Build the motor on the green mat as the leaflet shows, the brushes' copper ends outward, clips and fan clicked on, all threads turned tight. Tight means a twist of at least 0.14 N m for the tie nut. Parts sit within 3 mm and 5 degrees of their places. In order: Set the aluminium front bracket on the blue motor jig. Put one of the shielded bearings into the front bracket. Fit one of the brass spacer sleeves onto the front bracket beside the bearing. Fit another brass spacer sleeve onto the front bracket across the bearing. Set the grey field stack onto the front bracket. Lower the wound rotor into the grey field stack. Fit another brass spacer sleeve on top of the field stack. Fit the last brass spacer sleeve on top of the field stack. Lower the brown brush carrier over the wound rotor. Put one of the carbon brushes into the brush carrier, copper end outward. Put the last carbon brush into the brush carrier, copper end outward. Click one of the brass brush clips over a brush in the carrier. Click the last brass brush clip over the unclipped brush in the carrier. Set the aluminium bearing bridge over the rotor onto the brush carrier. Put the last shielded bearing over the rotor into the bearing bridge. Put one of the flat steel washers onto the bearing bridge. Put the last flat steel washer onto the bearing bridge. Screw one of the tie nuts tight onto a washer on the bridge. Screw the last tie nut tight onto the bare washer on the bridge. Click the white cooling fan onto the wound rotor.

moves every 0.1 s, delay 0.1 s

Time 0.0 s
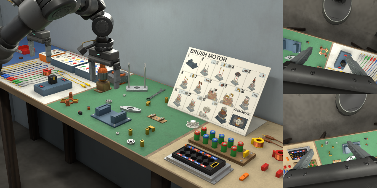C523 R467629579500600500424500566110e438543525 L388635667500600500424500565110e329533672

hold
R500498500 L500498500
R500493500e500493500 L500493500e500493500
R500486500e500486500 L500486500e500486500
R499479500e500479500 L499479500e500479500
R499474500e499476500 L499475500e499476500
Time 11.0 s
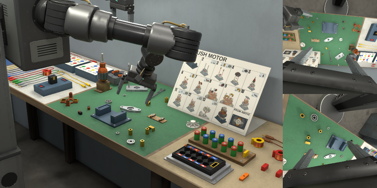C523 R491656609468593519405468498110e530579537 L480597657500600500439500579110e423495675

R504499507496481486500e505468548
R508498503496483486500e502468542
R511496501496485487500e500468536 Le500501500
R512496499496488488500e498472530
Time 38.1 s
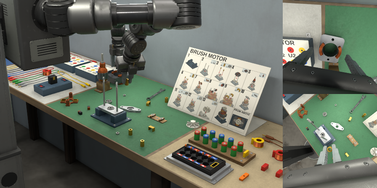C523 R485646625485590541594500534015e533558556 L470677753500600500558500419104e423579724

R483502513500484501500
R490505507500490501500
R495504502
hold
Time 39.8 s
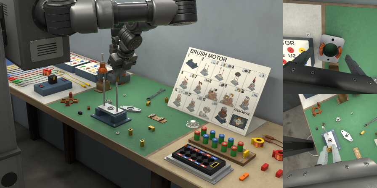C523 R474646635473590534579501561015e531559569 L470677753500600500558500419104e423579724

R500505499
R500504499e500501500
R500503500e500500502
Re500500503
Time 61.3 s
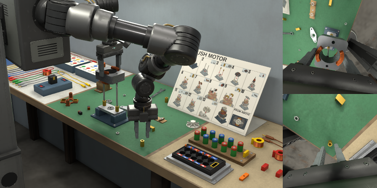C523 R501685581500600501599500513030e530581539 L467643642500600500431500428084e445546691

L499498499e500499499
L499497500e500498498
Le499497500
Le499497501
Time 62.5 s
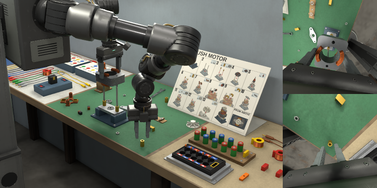C523 R501686581500600501599500513030e530581539 L467645642500600500431500428084e446548691

L499525499e503516498
Re500500500 L499530499e504524496
L499531500e503522498
L499530500e503521496
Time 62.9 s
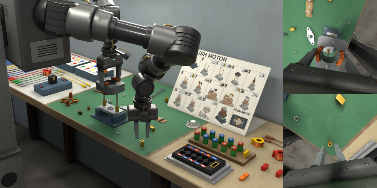C523 R501686581500600500599500513030e530581539 L467656641500600500431500428084e447557690

L498528500
L498518499
L499509499
L499500499
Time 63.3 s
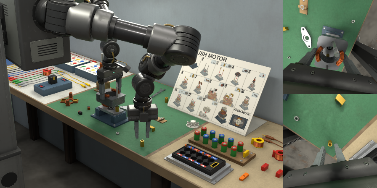C523 R501685581500600501599500513030e530581539 L467669642500600500431500428084e448566688

L499501500500500500510
L499500500500500500509
hold
hold
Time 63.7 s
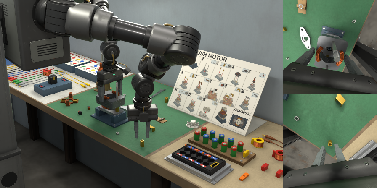C523 R501685581500600501599500513030e530581539 L467671641500600500431500428094e448567688

hold
hold
hold
hold
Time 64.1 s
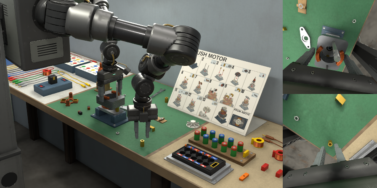C523 R501686581500600501599500513030e530581539 L467671642500600500431500428093e448567688

L499496500
L499491500
L500480500
L500469500
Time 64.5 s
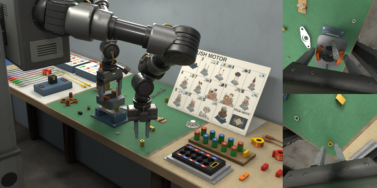C523 R501685581500600501599500513030e530581539 L467669641500600500431500428093e448566688

L500457500
L499451502500500500460
L498453506500499500460
L497461514500499500460
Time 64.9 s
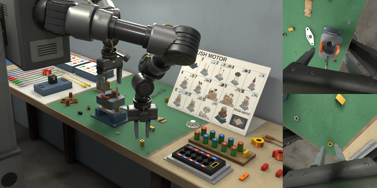C523 R501685581500600501599500513030e530581539 L467654642500600500431500428090e447555690

L495472525500499500471
L494482536499499500500
L491490546499498501500
L490493552500498501500e473489540
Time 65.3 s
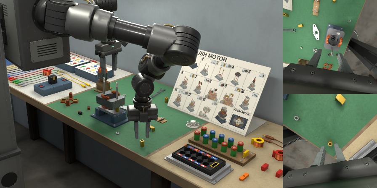C523 R501685581500600501599500513030e530581539 L465642650500600500432500427052e441545699

L489494556500497500500e469488540
L489494556500497500500e467491539
L489494556
L489494556501498500500
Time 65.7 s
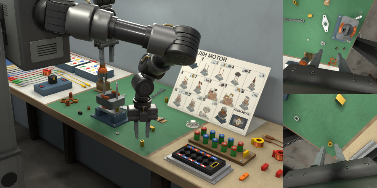C523 R501685581500600501599500513030e530581539 L461640671500600499434500425046e430541715

L489494555501497500500
L490494555500497500500
L490494556500498500500
L489495556500498500500
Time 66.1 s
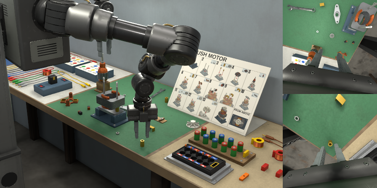C523 R501685581500600501599500513030e530581539 L457637693500600500437500422046e415540728

L490499553500497500500
L490504549e476501514
L492510541501498500500
L494513532501499500500
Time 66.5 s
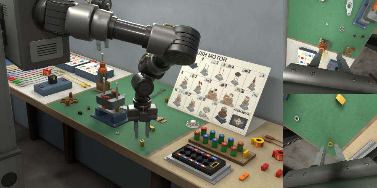C523 R501685581500600501599500513030e530581539 L453637714500600499439499420046e403540736

L496512520
L498508512
L499504505
hold
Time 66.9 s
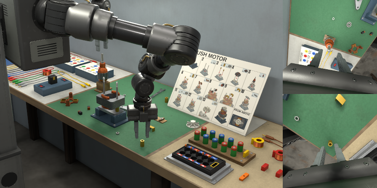C523 R501685581500600501599500513030e530581539 L451641724500600500440500420046e399543739

hold
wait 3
L500500500
L501500500
hold
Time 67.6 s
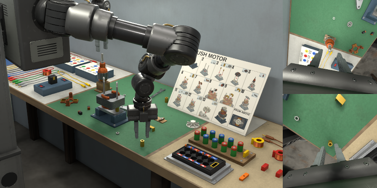C523 R501685581500600501599500513030e530581539 L451642724500600500440500420046e399543739

hold
hold
L501507500
L501514500
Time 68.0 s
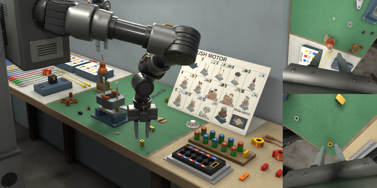C523 R501685581500600501599500513030e530581539 L452642724500600500440500420046e400543739

L501520500
L501522500500499500500
L500524500
L500525500
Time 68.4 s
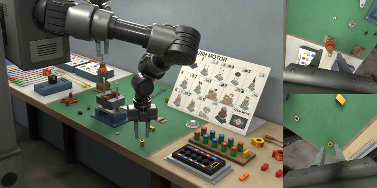C523 R501685581500600501599500513030e530581539 L452650724500600500441500420046e401548739

L500525500
L499524500
L499521500
L500517500
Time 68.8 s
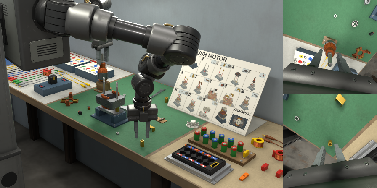C523 R501685581500600501599500513030e530581539 L452658724500600500441500419046e403555739

L500510499
hold
L500500500
L500500500500500500475
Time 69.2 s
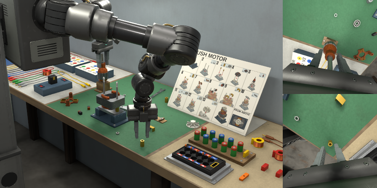C523 R501685581500600501599500513030e530581539 L452663724500600500441500419046e404558739

hold
hold
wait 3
L500496500500500500490
L500491500
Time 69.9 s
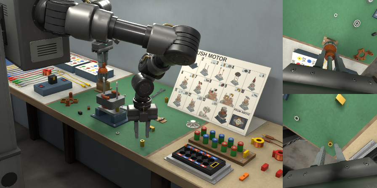C523 R501685581500600501599500513030e530581539 L452663724500600500441500419029e404558739

L500478500
L500465498
L500452493e494467499
L502450487e496467497
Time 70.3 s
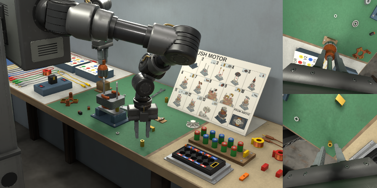C523 R501685582500600500599500513030e530581539 L452657724499600499441499419029e403554739

L504455476e502469493
L506464467e509477490
L508470457e516480486
L510472452e520482483
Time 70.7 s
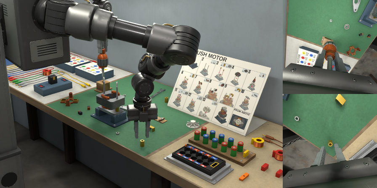C523 R501685581500600500599500513030e530581539 L453642718500600500441500419029e403543737

L509474447e523482480
L508474447e524481477
L509473447e526483474
L510473446e526482472
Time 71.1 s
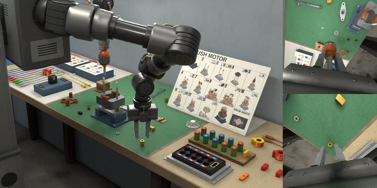C523 R501685581500600500599500513030e530581539 L457632697500600500441500419029e412536729

L509474446e525482470
L509474447e524481467
L509474446e524481464
L509474447e522481463
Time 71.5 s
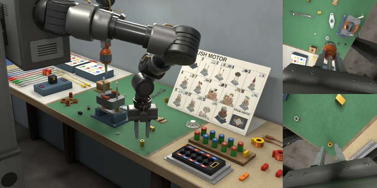C523 R501685581500600500599500513030e530581539 L461623676500600500441500419029e423530718

L509475447e522483460
L509479448e521487461
L508491452e521495463
L507506459e521505467
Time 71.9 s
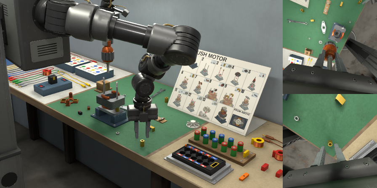C523 R501685581500600501599500513030e530581539 L465614655500600500441500419029e431524703

L504522471e520516476
L503532482e518524484
L500537492e515528492
L499537498e512528496
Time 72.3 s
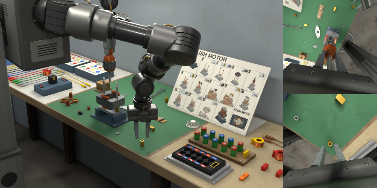C523 R501685581500600501599500513030e530581539 L467622642500600500441500419029e440529692

L499536501e510528497
L498536501e508527498
L498533500e507525497
L499527500e505521499
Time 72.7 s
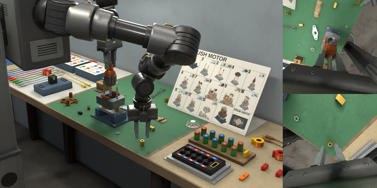C523 R501685581500600501599500513030e530581539 L467638642500600500441500419029e444541691

L499518500e504516497
L499510500e502509498
L499503500e501503498
Le500499499
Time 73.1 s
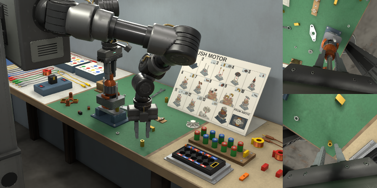C523 R501685581500600501599500513030e530581539 L467648642500600500441500419029e446549691

hold
hold
hold
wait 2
L498495500
